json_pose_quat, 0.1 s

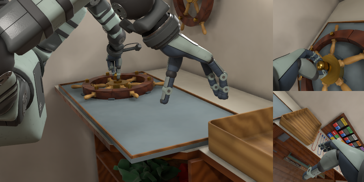R 441 -411 240, 0 1 -100, 100 7 0, 81, tips 13 -10 103, 18 89 104, 3 90 105, -11 90 102. L 378 514 71, 0 -1 -100, 16 -99 0, 26, tips 12 -19 104, 20 -58 105, 5 -57 105, -9 -36 47. Base. Camera 267 -1052 438, 11 96 -27, 99 -14 -7
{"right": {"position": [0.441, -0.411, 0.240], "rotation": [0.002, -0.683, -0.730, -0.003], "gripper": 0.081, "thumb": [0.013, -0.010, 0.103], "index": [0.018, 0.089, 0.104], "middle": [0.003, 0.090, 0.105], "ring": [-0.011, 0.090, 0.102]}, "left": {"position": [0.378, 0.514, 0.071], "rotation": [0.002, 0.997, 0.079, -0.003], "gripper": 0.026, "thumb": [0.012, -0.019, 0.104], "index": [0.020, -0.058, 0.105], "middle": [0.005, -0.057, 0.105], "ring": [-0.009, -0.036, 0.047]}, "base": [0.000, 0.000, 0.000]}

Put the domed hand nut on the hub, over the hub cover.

{"left": {"position": [0.380, 0.514, 0.071], "rotation": [0.001, 0.987, -0.160, -0.004], "gripper": 0.011, "thumb": [0.014, -0.036, 0.100], "index": [0.019, -0.048, 0.103], "middle": [0.005, -0.050, 0.102]}}
